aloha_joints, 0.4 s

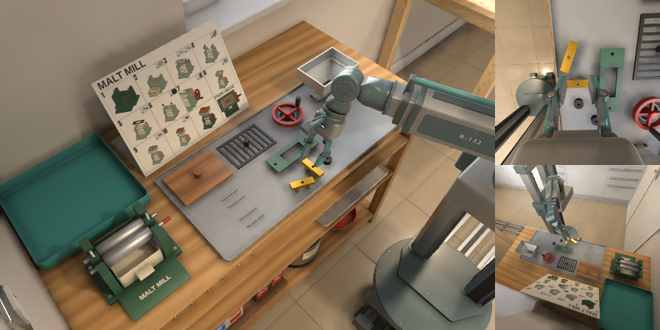R joints 66 93 7 7 18 -83 113, 325 -435 97, 35 -2 -94, 0 -100 2, 38. Torso joints 616. Base. Camera 909 -20 970, -39 -46 -79, -76 65 -1
[1.143, 1.622, 0.007, 0.007, 0.317, -1.454, 1.980, 0.39, 0.616, 0.000, 0.000, 0.000]

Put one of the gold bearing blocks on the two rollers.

[1.169, 1.619, 0.007, 0.007, 0.321, -1.484, 1.962, 0.39, 0.616, 0.000, 0.000, 0.000]
